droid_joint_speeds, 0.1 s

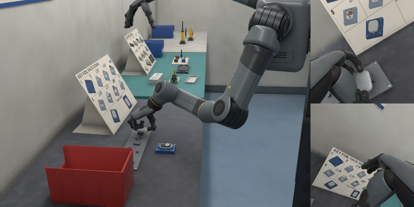R joints 100 40 -67 79 -109 84 -120, 605 46 1254, 0 0 -100, 100 0 0, 96, tips 17 -13 122, 29 106 124, 6 107 125, -18 107 121. L joints 11 27 -41 96 -4 -65 70, 559 150 829, 2 -10 -100, -95 -30 1, 26, tips 17 -17 108, 27 -75 109, 6 -44 69, -13 -41 62. Torso joints 751. Camera -67 1370 1446, 39 -85 -34, -91 -41 -2

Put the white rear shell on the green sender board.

[0.00, 0.00, 0.00, -0.01, 0.00, 0.00, -0.01, 0.00, 0.000, 0.000, 0.000, 0.000, 0.000, 0.000, 0.000, 0.000, 0.000, 0.000, 0.000, 0.000, -0.51, 0.28, 0.08, 0.61, -0.16, -0.12, 0.14, 0.76, 0.000, 0.000, 0.000, 0.000, 0.000, 0.000, 0.000, 0.000, 0.000, 0.000, 0.000, 0.000, -0.002]
